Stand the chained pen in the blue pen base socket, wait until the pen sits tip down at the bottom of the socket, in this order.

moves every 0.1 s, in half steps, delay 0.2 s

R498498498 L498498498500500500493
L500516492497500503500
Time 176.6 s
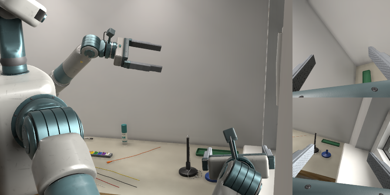C516 R555607492519517597598491482128e493640375 L511568626597521508498542409128e387605654

L504544479492500510490
L509578465487502515500
L515602454484502520490
L516616450481502525500
L517620447479502525489
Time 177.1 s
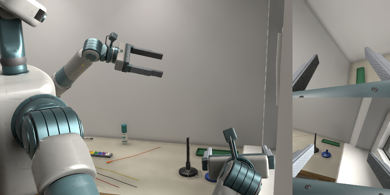C516 R555607492519517597598492482128e493640374 L512579621596529506495536407101e389609653

L517622447479502527500
L517622445479502525490e534546478
L519620447481502525500
L520622449481502525490
L524620450479502527500
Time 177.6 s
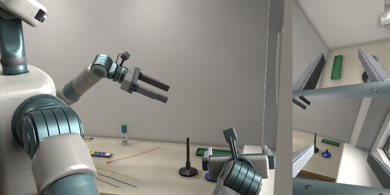C516 R555607492519517597598492482128e493640374 L517606610588547499488519403080e396619649

L526620451479502527494
L528606459481502525500
L528586467486502519500
L522556479490502512500
L512528489
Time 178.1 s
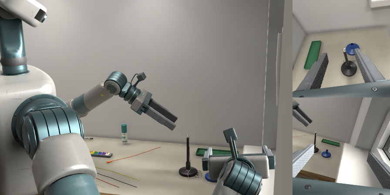C516 R555607492519517597598492482128e493640374 L523630600578561489485503401064e404630642

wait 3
R498498500
hold
hold
L496496501
hold
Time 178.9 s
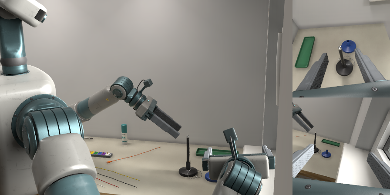C516 R555607492519517597598492482128e493640374 L525634599577563488484500401064e406631641

L496496501
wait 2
L514518499498500500492
L530538498498500500483
L544558495
L550562493500500500492
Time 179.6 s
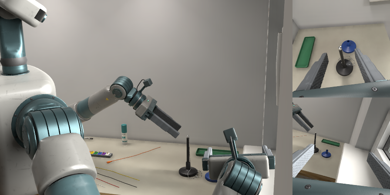C516 R555607492519517597598491482128e493640375 L526635599577563487484500401048e407633640

L552564493
L550564493500498500496
L540552494
L528540496
L516520497502500498500
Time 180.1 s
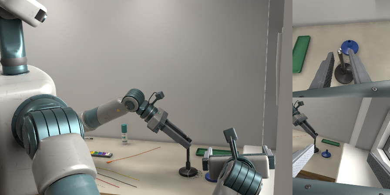C516 R555607492519517597598492482128e493640374 L536647598576563487484499401035e412639635

hold
hold
L498498500500500500465
hold
hold
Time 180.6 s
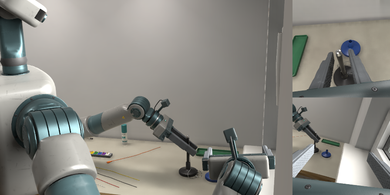C516 R555607492519517597598492482128e493640374 L540653597577563488484500401034e414641632

hold
hold
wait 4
L498488500
L498476500
L498458500
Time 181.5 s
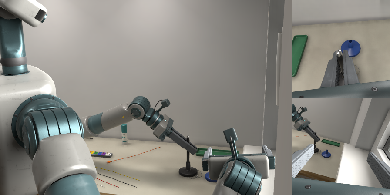C516 R555607492519517597598492482128e493640374 L540653597577563488484500401009e414641632

L500448498e519474514
L509442494
L524446487
L551454473
L574466462
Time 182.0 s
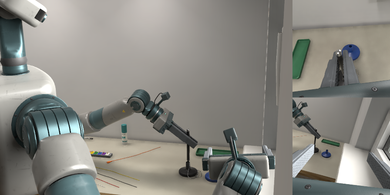C516 R555607492519517597598492482128e493640374 L540645597577563488484500401009e417638634

L590480452
L590492452
L575508459
L555520470
L530528485
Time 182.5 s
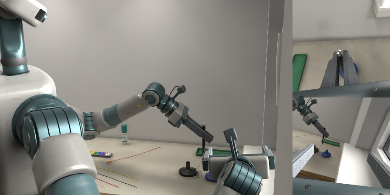C516 R555608492519517597598492482128e493640374 L558639588576563487484499401009e438635626

L511524494
L500514500
L498506500
hold
hold
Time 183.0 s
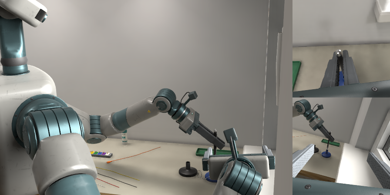C516 R555607492519517597598492482128e493640374 L563644585577563488484500401009e440637622

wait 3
L496502501
L496508501502500498500
L496512501
L498512500
L498510502
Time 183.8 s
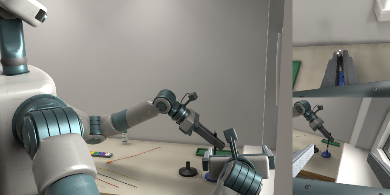C516 R555607492519517597598492482128e493640374 L564645585577563488484500401009e440637622

L498512502
L496512501
L496512501
L498512500
L498512500
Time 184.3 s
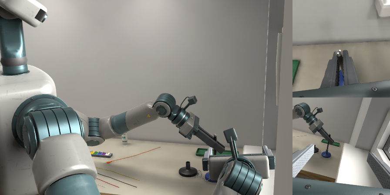C516 R555607492519517597598492482128e493640374 L564648585577563488484501401009e438639622

L498514500
L498512500
L498512500
L498512500
L496512501
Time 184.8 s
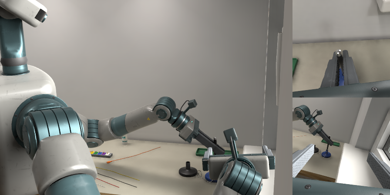C516 R555607492519517597598492482128e493640374 L564651585577563488484501401009e438640621

hold
hold
hold
L498500500500500500522
hold
